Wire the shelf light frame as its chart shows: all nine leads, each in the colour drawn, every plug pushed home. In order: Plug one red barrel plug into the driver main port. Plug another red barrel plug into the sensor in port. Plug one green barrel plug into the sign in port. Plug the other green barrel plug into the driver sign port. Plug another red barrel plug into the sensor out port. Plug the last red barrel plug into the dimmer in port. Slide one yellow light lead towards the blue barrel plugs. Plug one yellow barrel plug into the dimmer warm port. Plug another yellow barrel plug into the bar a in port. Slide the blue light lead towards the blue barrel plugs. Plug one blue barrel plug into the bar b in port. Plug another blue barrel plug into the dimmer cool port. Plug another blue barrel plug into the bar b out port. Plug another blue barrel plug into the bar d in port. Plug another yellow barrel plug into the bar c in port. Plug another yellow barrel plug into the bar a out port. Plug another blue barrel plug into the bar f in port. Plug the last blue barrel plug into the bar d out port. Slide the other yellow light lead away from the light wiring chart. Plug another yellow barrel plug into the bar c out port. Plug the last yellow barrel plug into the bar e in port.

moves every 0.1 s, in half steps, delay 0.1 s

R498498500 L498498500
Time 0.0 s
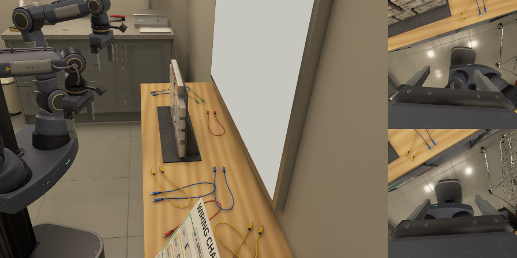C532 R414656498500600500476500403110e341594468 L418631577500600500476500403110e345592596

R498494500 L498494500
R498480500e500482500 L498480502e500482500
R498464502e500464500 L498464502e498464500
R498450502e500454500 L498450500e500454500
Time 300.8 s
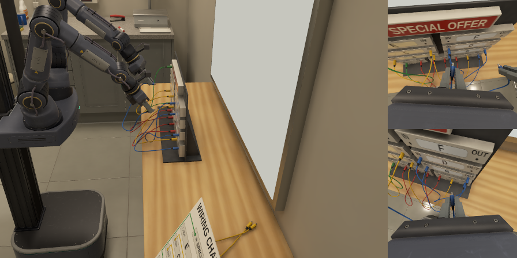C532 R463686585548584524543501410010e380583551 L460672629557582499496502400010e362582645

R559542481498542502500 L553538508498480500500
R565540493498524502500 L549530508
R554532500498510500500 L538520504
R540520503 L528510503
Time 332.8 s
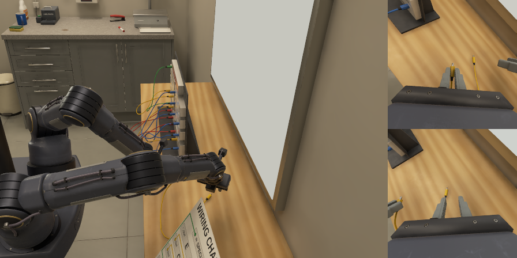C532 R527721501518583553592505462030e472636416 L490721515553576538575479438010e427615459

R470534531499528492500 L468476498486518476500
R480522520501518494500 L480484498490512485500
R489510509 L490490497495508491500
hold
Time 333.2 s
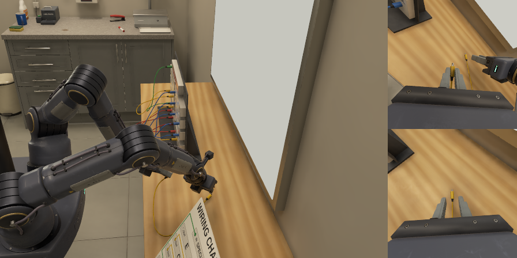C532 R521728507531582548584500445030e468628431 L484717514567570524563463432010e428605470

L498498500500500500500
hold
hold
hold
hold
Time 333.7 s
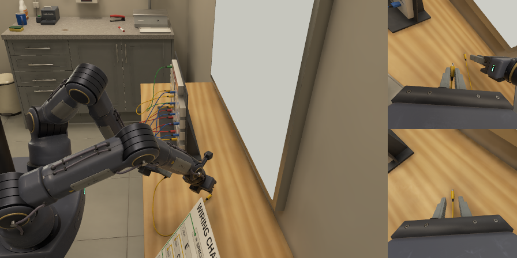C532 R521728507531582548584500445030e467628432 L484716514568569524563462432010e429604471

hold
R503514506498502500500
R509530513498504500500
R510542519500504500500
R512544519500504500500
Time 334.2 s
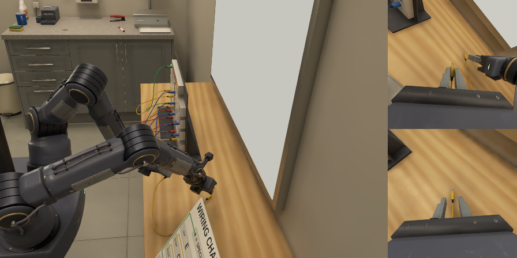C532 R522731509532582547583500444030e468630435 L484716514568569524563462432010e429604471

R508538515500504500500
R505528511
R503522506
R502520504
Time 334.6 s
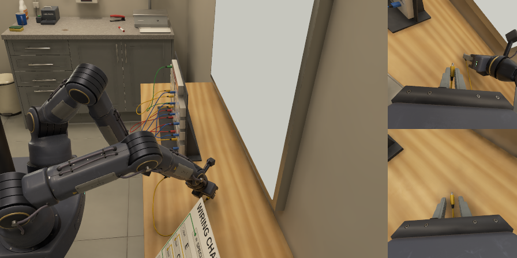C532 R525739512533582547582500442030e469638439 L484716514568569524563462432010e429604471

hold
R500502500
hold
R498498500500502500470
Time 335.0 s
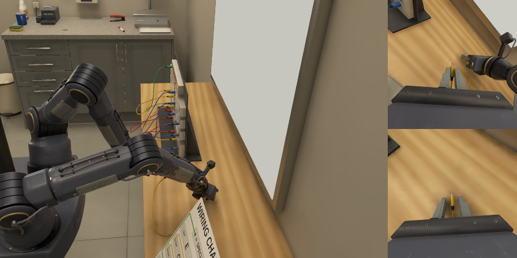C532 R525742513533582547582500442030e469641440 L484716514568569524563462432010e429604471

hold
hold
hold
hold
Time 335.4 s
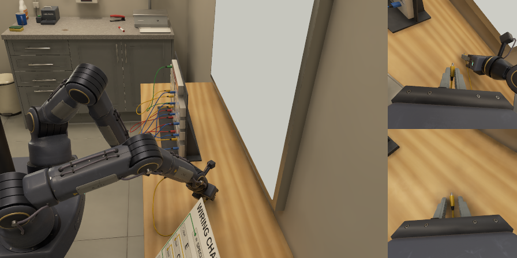C532 R525742513533582546581500442020e469641441 L484716514568569524563462432010e429604471

hold
hold
hold
R498478498 L495488493
R496454496 L490476485
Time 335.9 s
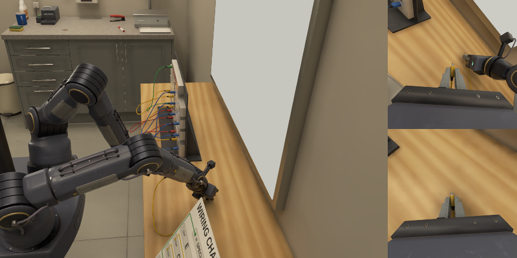C532 R525742513533582546581500442011e469641441 L484716514568569524563462432010e429604471

R491436491 L484464478
R486430482 L483458476
R479422470 L482454478500502500500
R471416457 L484450480500504500500
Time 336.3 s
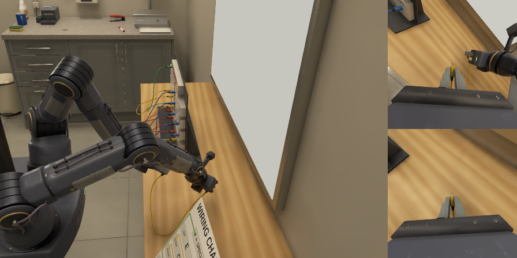C532 R523728510534582546581500441011e467630438 L481709510568569524562462432010e420599469

R462408444 L487448487500510502500
R457404437 L489444493500516504500
R457402435 L492438503500524504500
R457402437500506500500 L494432513499532506500
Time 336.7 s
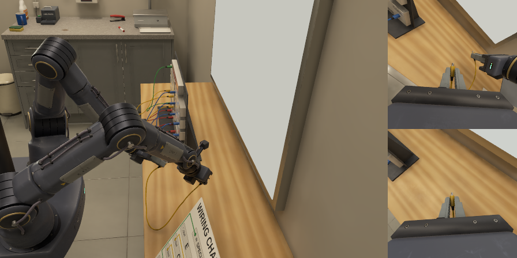C532 R515709498534582546581500442011e460611427 L479697507569571517556463426010e408588476

R456400439502520500500 L496432522501538508500
R456400443502534498500 L497436526501540508500
R460400445502544496500 L499442526501538506500
R465406452502548496500 L499450524502532504500
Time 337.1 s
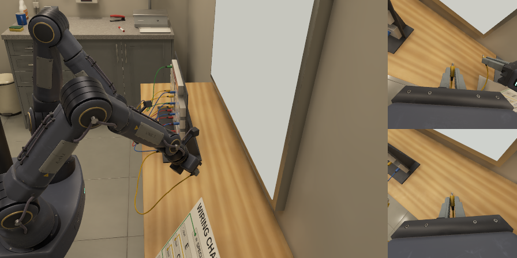C532 R507688484543581541569500428011e443592418 L479683512566575498536466413010e396576507

R476432465502540498500 L498466516502520504500
R485454476502528498500 L501476508500512502500
R494478485500514498500 L500488502500506500500
L500494500
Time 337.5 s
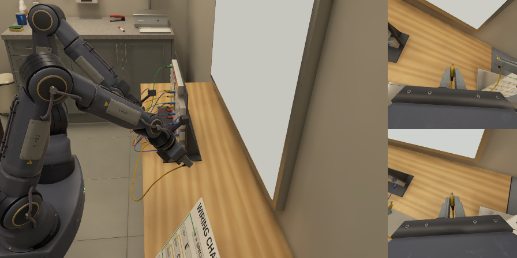C532 R502675478553579531550500413011e423580423 L479677515564576490524468408010e388576529

R498498498
R498498500500500500500
hold
hold
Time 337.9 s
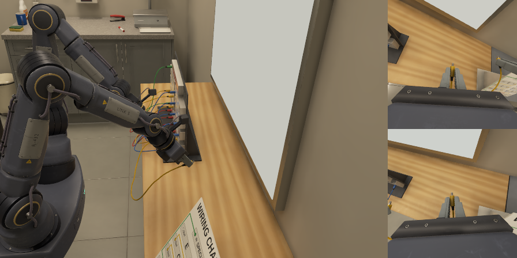C532 R502674478553579530549500413011e421580423 L479677515564576489523468408010e387576530

hold
hold
hold
hold
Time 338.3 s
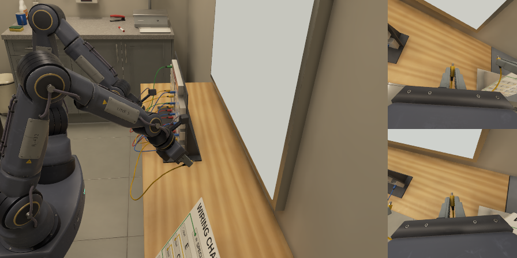C532 R502674478553579530549500413011e421580423 L479677515564576489523468408010e387576530

hold
B500501500
B499505500
B498512500
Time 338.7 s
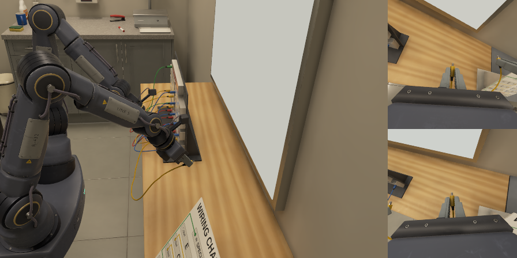C532 R502674478553579530549500413011e421580424 L479677515564576489523468408010e387576530

B497519500
B496526499
B495533499
B495539499
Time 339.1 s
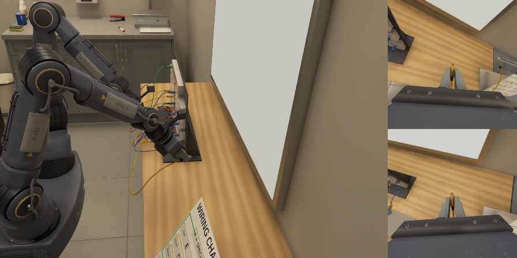C532 R500674486553579530549500413011e419580431 L476677523564576489523468408010e385576537

B494544500
R498500502 B493550500
B492555499
B491558499
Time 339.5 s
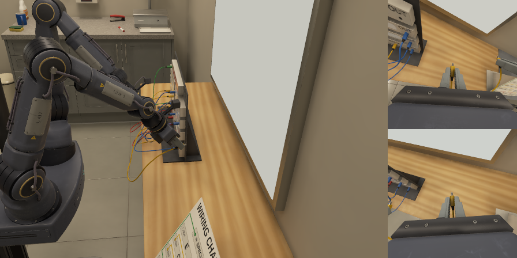C532 R495675505553579530549500413011e414580449 L471677543564576489523468408010e381576555

B491562499
B490567499
B490568499
B490571499
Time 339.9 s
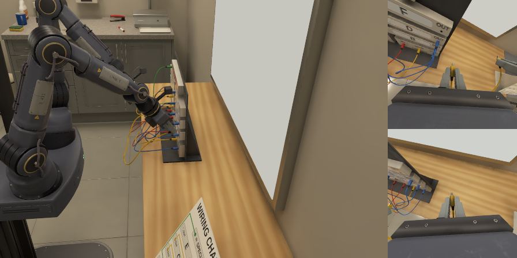C532 R488675532553579530548500412011e407580474 L464677569564576489523468408010e374576581

B489573499
B489573499
B489574499
B490573499
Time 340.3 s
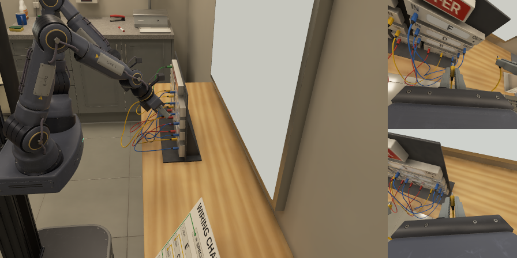C532 R479675562554579529548500412011e399580504 L456677599564576489522468408010e366576611

B490571499
B490570499
B490567499
B490564500
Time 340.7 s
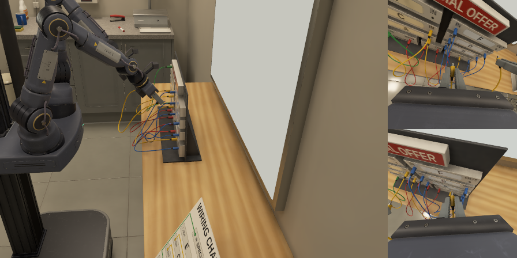C532 R472675591554579529548500412011e391580534 L449677629564576489522468408010e359576641

B491561500
B492555499
B493552499
B493547499
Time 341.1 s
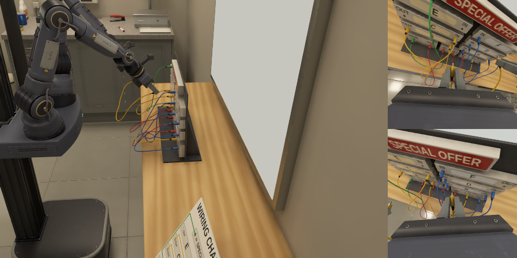C532 R465675615554579529548500412011e384580560 L443677653564576489522468408010e352576667

B494540500
B495534500
B496527500
B497521499
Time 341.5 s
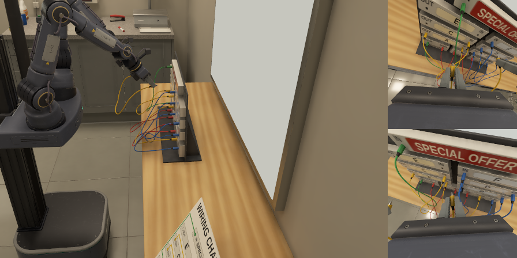C532 R461675632554579529548500412011e380580577 L438677670564576488522467408010e348576684

B498515499
B499508500
hold
hold
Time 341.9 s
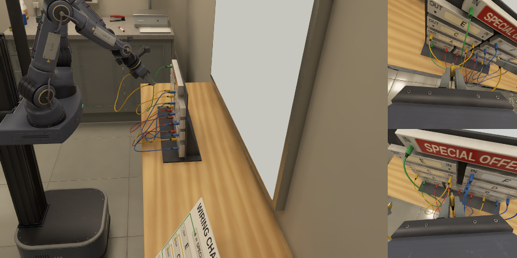C532 R460675637554579529547500412011e378580584 L437677675564576488522467408010e346576691

hold
hold
hold
hold
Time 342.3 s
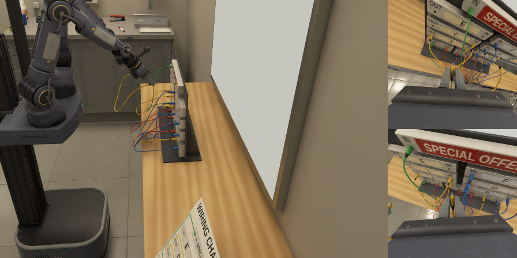C532 R460675637554579529548500412011e378580584 L437677674564576488522468408010e346576691

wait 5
R497500506500506500500 L507506511500502500500
R499500512500512502500 L516514526500504500500
R500500516498516502500 L521516536500504502500
R500500516498516502500 L521516534500504502500
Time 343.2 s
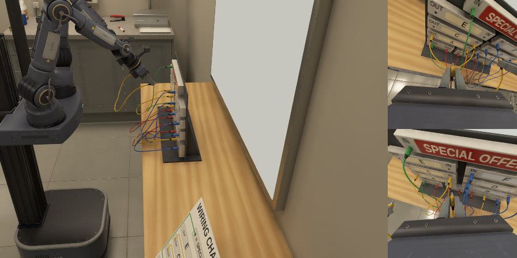C532 R460675638554579527544500410011e377580587 L439678677564576488521468408010e349577694

R499500516500516502500 L519516534500504500500
R499500516500516502500 L519518532500506500500
R502500518500518502500 L523520536502506500500e529520537
R508504525500522502500 L534526549502506500500e536528546
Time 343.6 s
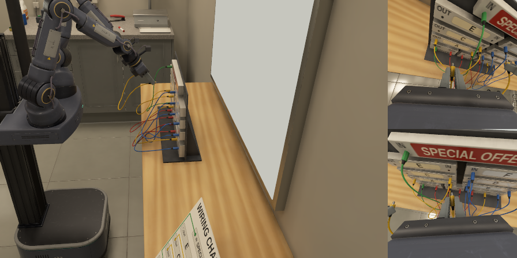C532 R460675642556581520533500406011e374581596 L444682684562577485517468407010e354581704

R513508529500528502500 L541532558500508502500e539538558
R523514528498524502500 L547536559500508502500
R538522522500516502500 L554538547500506500500
R543524510500508500500 L558536526502504500500
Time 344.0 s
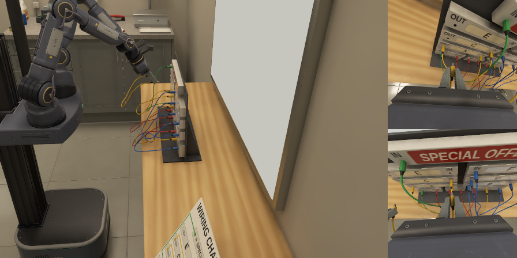C532 R463677648557582509516500401011e374586609 L452689696560578482513468406010e362588715

R536520503500504500500 L557532509
R526510500 L546522498
R520506498 L534514497
R518504502 L526506498
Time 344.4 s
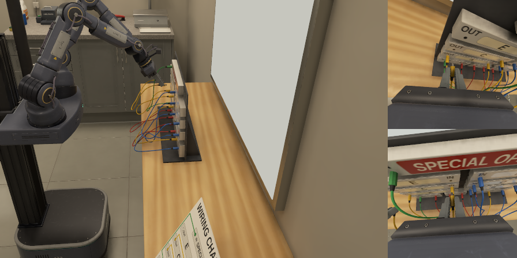C532 R472682650557582506511500401011e381591613 L464696700560578481511469406010e373596718

R516502500 L522502500
R512498499 L514498499
L506498497
hold
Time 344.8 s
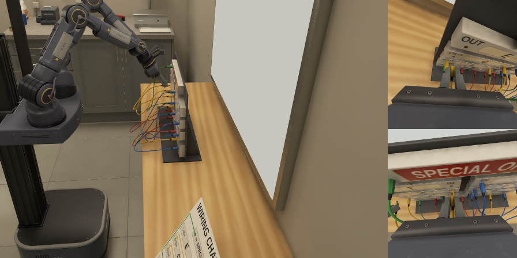C532 R476682650557582506512500401011e384593614 L470697700560578482511469406010e377598718

hold
hold
hold
hold
